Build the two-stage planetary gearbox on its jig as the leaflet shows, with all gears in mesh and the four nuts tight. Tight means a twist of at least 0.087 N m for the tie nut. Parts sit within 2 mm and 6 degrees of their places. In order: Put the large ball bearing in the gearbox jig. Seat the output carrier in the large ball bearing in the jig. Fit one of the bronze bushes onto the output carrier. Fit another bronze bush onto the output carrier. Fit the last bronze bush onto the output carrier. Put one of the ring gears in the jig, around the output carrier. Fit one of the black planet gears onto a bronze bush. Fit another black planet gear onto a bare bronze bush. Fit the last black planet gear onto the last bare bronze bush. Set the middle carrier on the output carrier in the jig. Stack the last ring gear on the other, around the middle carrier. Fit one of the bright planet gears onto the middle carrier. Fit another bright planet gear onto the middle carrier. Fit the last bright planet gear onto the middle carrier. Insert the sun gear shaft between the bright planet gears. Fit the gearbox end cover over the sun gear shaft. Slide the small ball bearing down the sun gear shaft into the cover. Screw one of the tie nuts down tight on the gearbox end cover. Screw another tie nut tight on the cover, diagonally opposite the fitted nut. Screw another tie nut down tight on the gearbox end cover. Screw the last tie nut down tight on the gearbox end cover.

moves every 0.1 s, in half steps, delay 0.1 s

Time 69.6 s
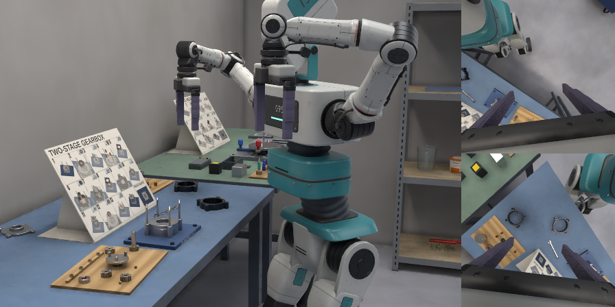C511 R459583783500600499543499410128e498532846 L527564633500600500545500411128e600507623

R467498517490516501500e507518512
R460500521488520500500e504524512
R454504527486524500500e505532515
R448508533486526500500e503538517
R443514536484528499500e501536513
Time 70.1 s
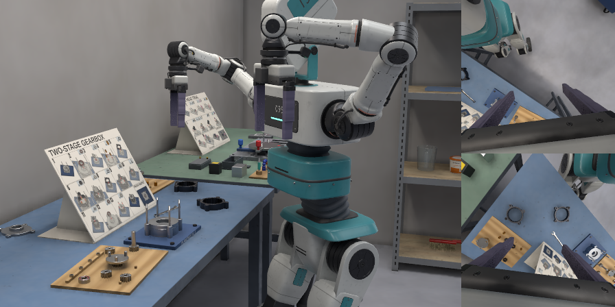C511 R447584790498599485523486404128e499541850 L527564633500600500545500411128e600507623

R440520540485530497500e498540511
R438528543485530497500e493546507
R437538545486530496500e489550505
R438546543487530494500e483548501
R440552540491528492500e477544495
